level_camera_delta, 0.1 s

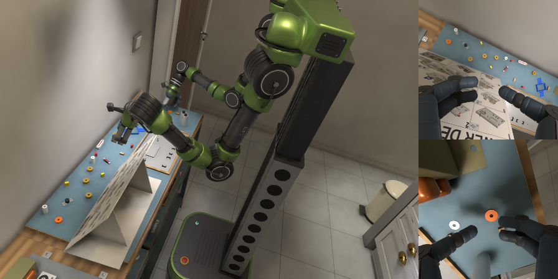R -15 967 1418, 2 100 0, 57 -1 82, 30, tips 0 -24 130, 12 22 130, -12 22 130. L -174 710 826, -41 91 10, -7 -14 99, 29, tips 0 24 129, 12 -22 131, -12 -22 131. Base. Camera 1021, 13 62 77, 98 -21 0

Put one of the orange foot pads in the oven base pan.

R502510511503499500501t500500499i500500499m500500499 L500500500500500500501t500500500i500500499m500500499 B500500500
